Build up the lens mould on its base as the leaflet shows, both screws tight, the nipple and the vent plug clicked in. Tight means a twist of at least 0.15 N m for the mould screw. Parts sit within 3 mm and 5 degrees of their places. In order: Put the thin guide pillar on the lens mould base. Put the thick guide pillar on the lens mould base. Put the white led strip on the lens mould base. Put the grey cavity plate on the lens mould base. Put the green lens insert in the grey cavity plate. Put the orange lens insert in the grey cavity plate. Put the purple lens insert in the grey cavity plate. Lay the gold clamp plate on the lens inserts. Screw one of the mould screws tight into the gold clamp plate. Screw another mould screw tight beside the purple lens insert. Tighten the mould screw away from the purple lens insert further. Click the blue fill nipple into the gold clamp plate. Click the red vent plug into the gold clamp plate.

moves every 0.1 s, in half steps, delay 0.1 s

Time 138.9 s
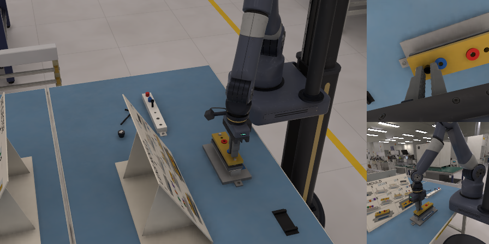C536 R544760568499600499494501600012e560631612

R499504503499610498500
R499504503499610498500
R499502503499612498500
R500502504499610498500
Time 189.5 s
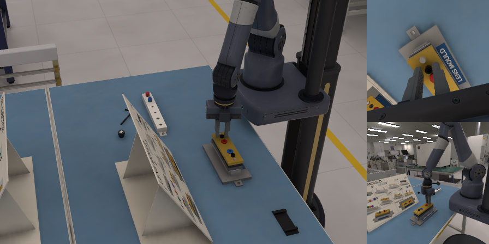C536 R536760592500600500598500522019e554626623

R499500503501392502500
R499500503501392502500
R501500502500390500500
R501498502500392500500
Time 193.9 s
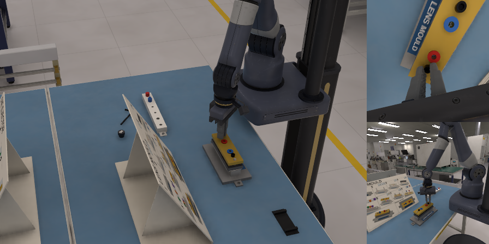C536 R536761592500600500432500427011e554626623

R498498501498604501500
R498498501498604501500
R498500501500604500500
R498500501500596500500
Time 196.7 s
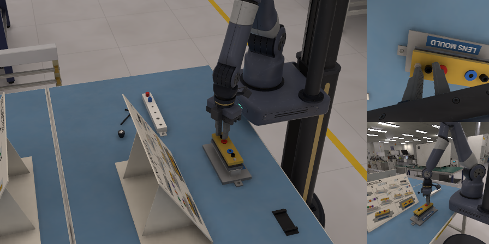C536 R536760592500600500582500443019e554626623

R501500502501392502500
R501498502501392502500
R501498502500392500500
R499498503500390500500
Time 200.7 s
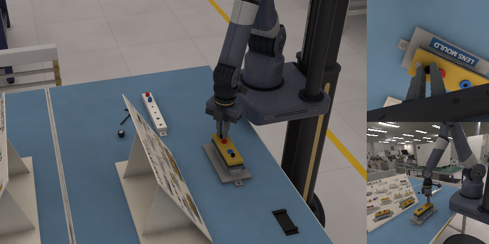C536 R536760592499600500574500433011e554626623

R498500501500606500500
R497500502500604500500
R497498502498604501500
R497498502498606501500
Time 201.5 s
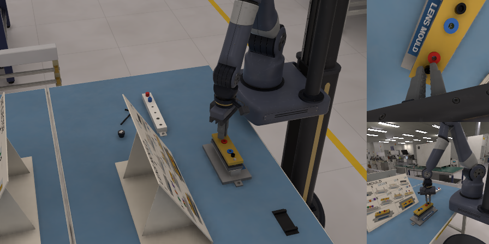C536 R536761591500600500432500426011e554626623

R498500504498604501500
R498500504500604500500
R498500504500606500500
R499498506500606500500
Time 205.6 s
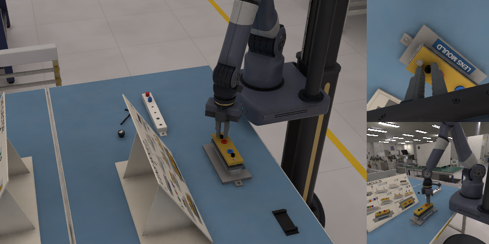C536 R536761592500600500595500468011e554626623

hold
hold
R498498501500524500500
R498498501498566501500
R498498501498594501500
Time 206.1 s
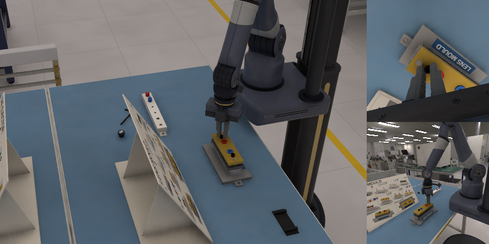C536 R536761592500600500590500455011e554626623

R497498502498604501500
R497498502500606500500
R497498502498606501500
R497498502498606501500
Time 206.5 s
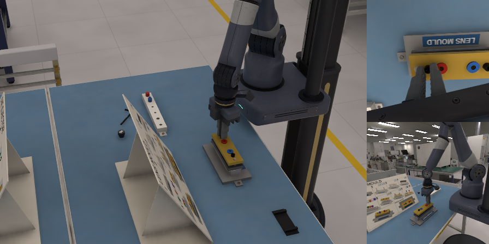C536 R536761592500600500533500406011e554626623

R498498504498604501500
R498498504500606500500
R498498504500608500500
R498498504500608500500
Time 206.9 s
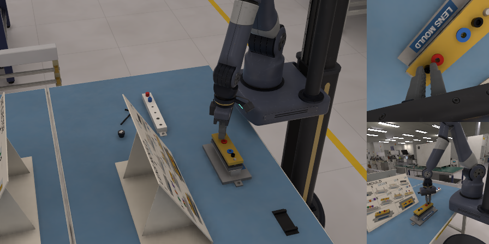C536 R536761592500600500458500409012e554626623

R499498503500606500500
R501500502498606501500
R500500500498606501500
R500500500498604501500
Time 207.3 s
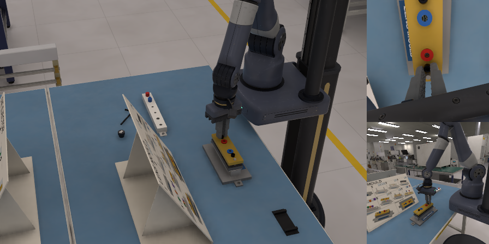C536 R536761592499600500405499468011e554626623

R498500501498604501500
R498498501498582501500
R498498501500540500500
R498498501500510500500
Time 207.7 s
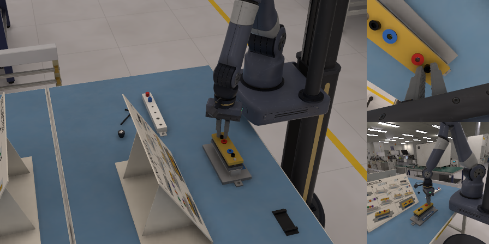C536 R536761592499600500405499531012e554626623

hold
hold
R498498501500500500510
R498498501500500500507
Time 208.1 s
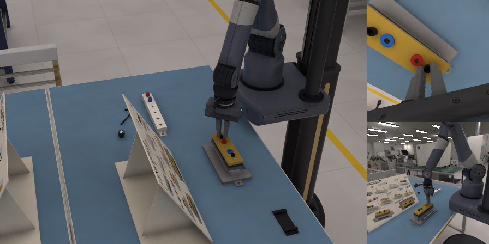C536 R536761592500600500406500533012e554626623

R499500503
hold
R499500503500476500500
R499498503500434500500
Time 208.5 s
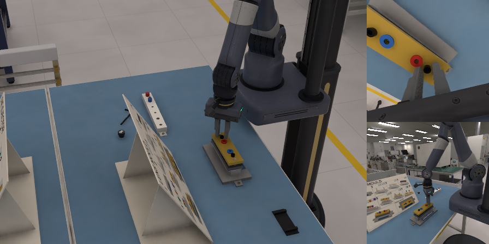C536 R536761592500600500405500531019e554626623

R501498502500406500500
R501498502500400500500
R499500503500400500500
R499500503500398500500
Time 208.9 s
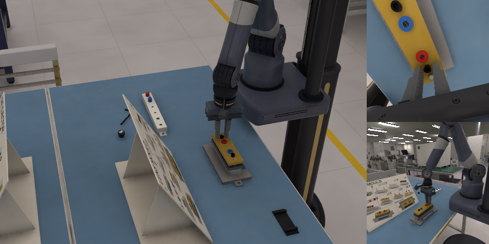C536 R536760592499600500407500464019e554626623

R501498502500398500500
R501498502500398500500
R499498503500398500500
R499498503500396500500
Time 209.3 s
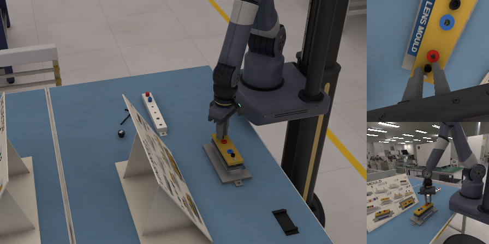C536 R536760592499600500458500409019e554626623

R500498500500398500500
R500500500501398502500
R501500502501398502500
R499498503502396499500
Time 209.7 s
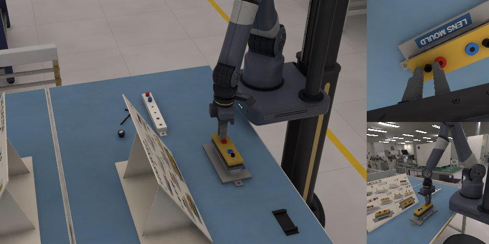C536 R536760592499600500532500405019e555626623

R499498503502396499500
R499498503500398500500
R501500502500398500500
R501498502500398500500
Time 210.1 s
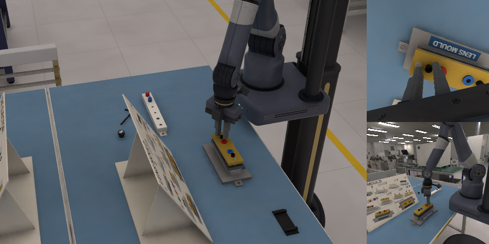C536 R536760592499600500589501455019e554626623

R501498502500398500500
R499498503500398500500
R498500501501400502500
R498500501501398502500
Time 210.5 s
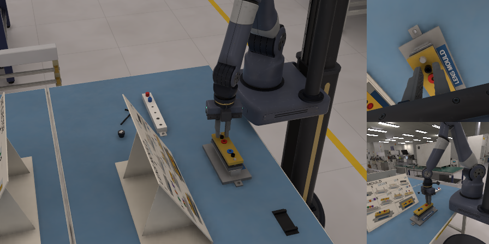C536 R536760592500600500596501529019e554625623

R501498502500396500500
R501498502500398500500
R499498503500398500500
R499498503501396502500
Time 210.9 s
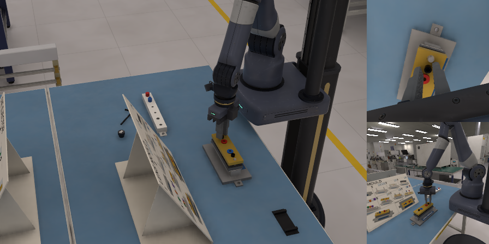C536 R536760592499600500548501588019e554625623

R500492500501418502500
R503480493500458500500
R508474478500482500503
R515480460500480500500
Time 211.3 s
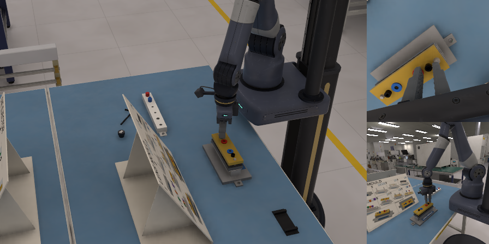C536 R536757591499600500502500600020e557624625

R518490443500474500500
R522496434500470500500
R522498434500468500500
R519500438500468500500
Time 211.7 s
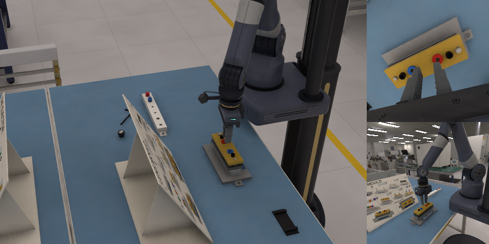C536 R540755577499600500481500598022e559626619

R516508451499474498500
R510518472499482498500
R504522488500488500500
R502518496
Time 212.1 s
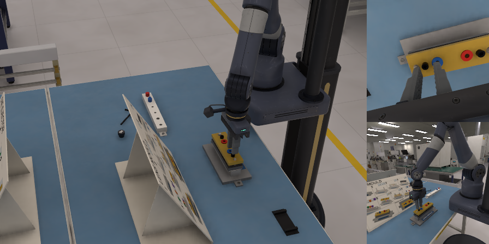C536 R543758568499600500464499593022e560630613

R501510502
R499504503
hold
hold
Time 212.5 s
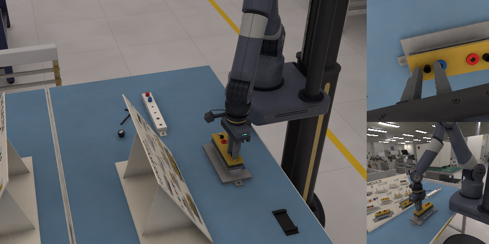C536 R543760568499600500463499593022e559631611

R499500503500500500478
hold
hold
hold
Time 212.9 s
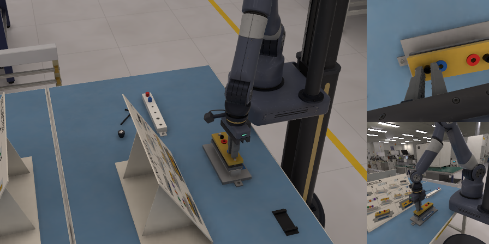C536 R543760568499600500463500593011e559631611

R500498504
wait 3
R500498504500546500500
R500498504499592498500
R500498504499608498500
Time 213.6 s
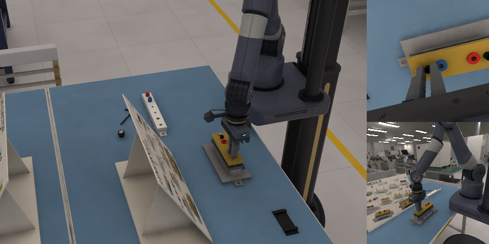C536 R543760568499600500485500599011e559631612

R500498504500610500500
R499498503500612500500
R499498503500610500500
R501498502500610500500
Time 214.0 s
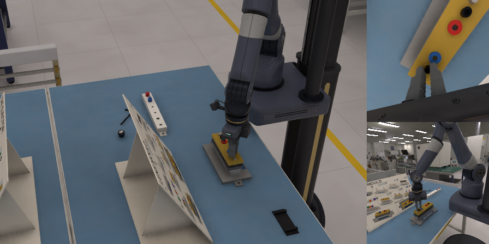C536 R543760568499600500562501579012e559631611

R501498502500610500500
R501498502497610499500
R501500502497608499500
R499500503500608500500
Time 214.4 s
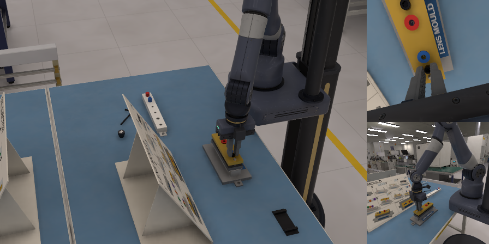C536 R543760568499600500600501509011e559631612

R498498501500610500500
R498498501498610501500
R498500501498610501500
R499500503498610501500
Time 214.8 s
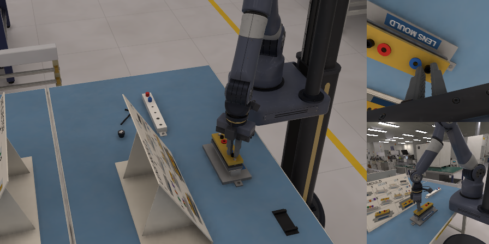C536 R544760568499600500574500433012e559631611

R499500503500608500500
R499500503500608500500
R499500503500610500500
R499498503498608501500
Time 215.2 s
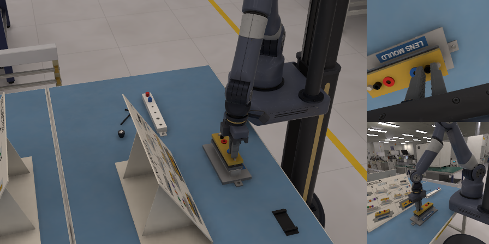C536 R543760568499600500502500400013e559631611

R499498503498610501500
R499498503499608498500
R499500503499602498500
R499500503500564500500
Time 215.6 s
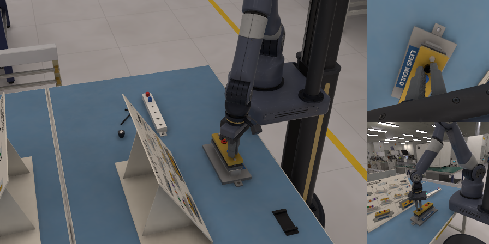C536 R543760568500600500429500430012e559631611

R501500502498522501500
R501498502498504501500
hold
hold
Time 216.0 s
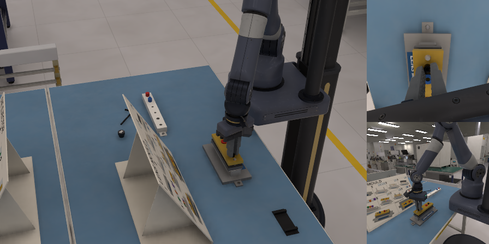C536 R543760568499600500417499444012e559631612

R501498502500500500510
R501498502500500500507
hold
hold
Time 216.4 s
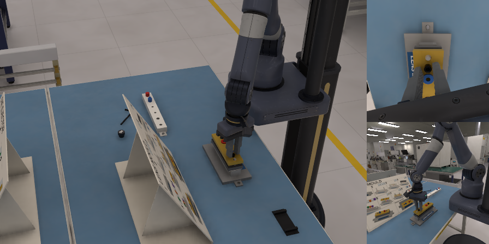C536 R543760568499600500417499444019e559631612

R499498503
R494486509
R486476519500500500511
R469478544500502500500
R451486567500504500500
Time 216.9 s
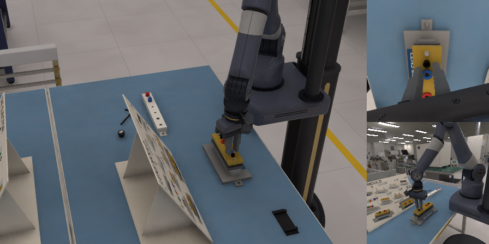C536 R541757571499600500417499444024e558628616

R439494579500504500500
R436500586500504500500
R436502586500504500500
R436502586500506500500
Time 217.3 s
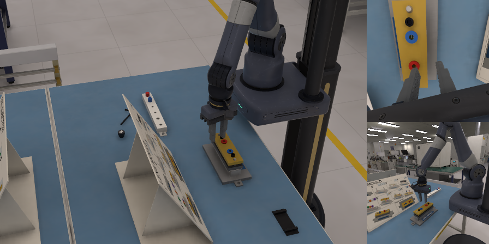C536 R528756588500600500415500447030e551625626

R433502588
R436504589501504502500
R436504589501504502500
R435504587503504501500
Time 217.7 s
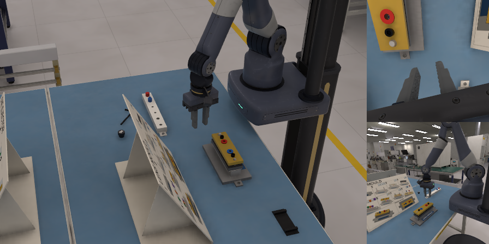C536 R514757607500600499413499450030e544624635

R436502586503504501500
R436504586501504502500
R435504587500504500500
R435504587500506500500
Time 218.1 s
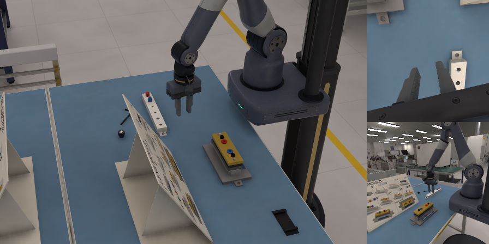C536 R501758626500600499412500453030e536625645

R434504585
R435504587503504501500
R435504587503504501500
R434506585501504502500
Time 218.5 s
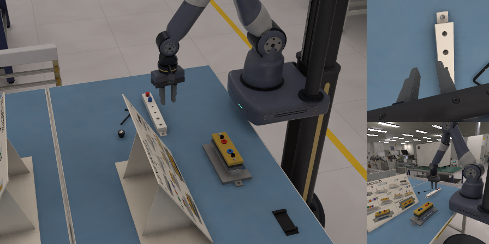C536 R487759645500600499410500456030e528628654

R437510583501504502500
R445512573501504502500
R461516554
R476518532502502499500
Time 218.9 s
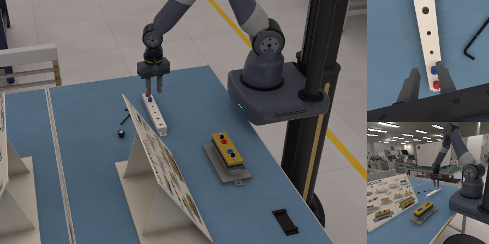C536 R475761662500600499409500459030e521633663

R490512514
hold
hold
hold
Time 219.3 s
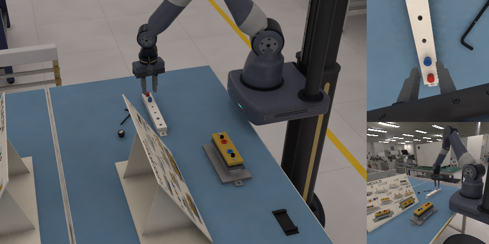C536 R472763664501600500409500459030e519635663

R500500500
R500510500
R502526499
R503536501499502503500
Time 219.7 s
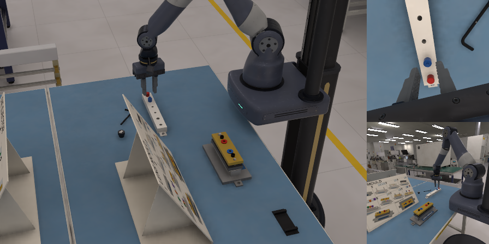C536 R472766664500600500409500459030e517636663

R503538501
R501528502500500500500
R500514500
hold
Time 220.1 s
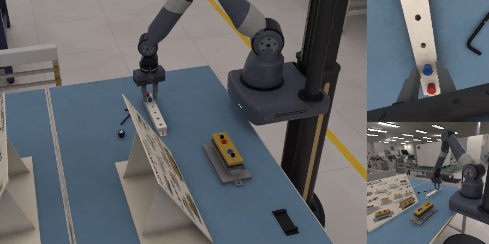C536 R472772664500600500408500460030e513640663

hold
R503498501500500500470
hold
hold
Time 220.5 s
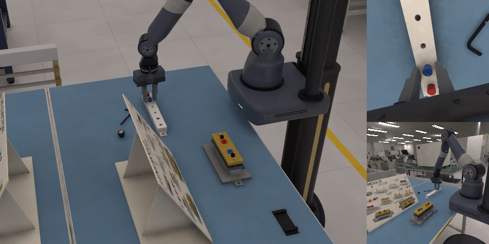C536 R472772664500600500408500460018e513640663

hold
hold
hold
R500490500
R500474500
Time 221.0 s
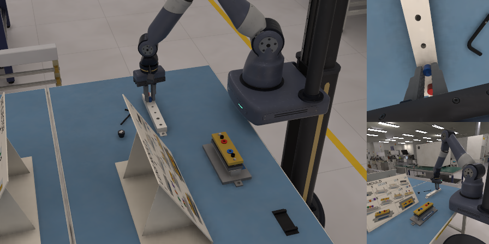C536 R472772664500600500408500460015e513639663

R509460492
R523456473
R540464451500502500500
R556474431500504500500
